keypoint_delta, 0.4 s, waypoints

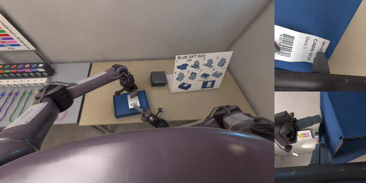R -10 681 263, -78 10 62, 8 100 -6, 0. L -32 683 362, 12 98 13, -45 -6 89, 0. Base. Camera 773, 0 87 49, 100 0 0

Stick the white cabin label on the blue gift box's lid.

R500500500500489500502513499 L500507499499500500499500500 B500500500
